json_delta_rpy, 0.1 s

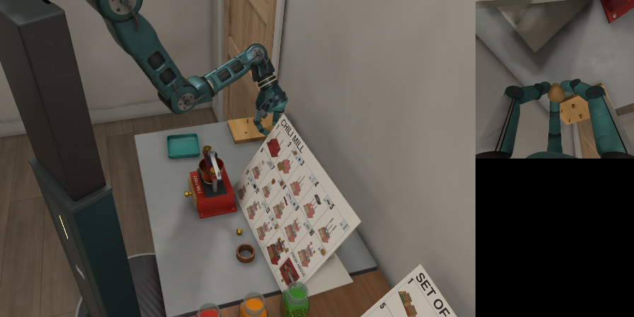R 484 -144 141, 4 -10 -99, 4 99 -9, 21, tips 0 -16 152, 17 10 152, -17 10 151. Base. Camera -379 -867 1025, 52 53 -67, 73 -68 3

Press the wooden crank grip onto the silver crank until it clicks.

{"arm": {"position": {"x": 2.5, "y": -5.5, "z": 25.5}, "rotation": {"roll": -0.7, "pitch": -0.1, "yaw": 0.3}, "grip": 0.04}}
